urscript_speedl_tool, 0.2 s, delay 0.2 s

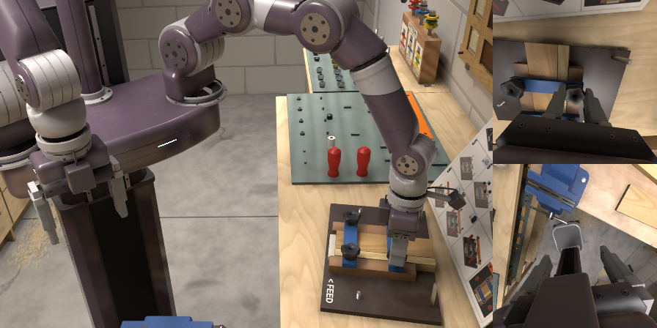R -258 468 591, 0 100 0, -84 0 -55, 94. L 265 698 744, 0 100 0, -30 0 -95, 35. Base. Camera 1630, -2 54 84, 100 4 0

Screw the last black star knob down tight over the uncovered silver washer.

speedl(in_tool([0.000, 0.000, 0.000, 0.00, 0.00, 0.00]), a=5) # right
rq_move(0) # right
speedl(in_tool([0.002, 0.001, 0.001, 0.00, 0.00, 0.00]), a=5) # left
rq_move(123) # left
set_base([0.000, 0.000, 0.00])
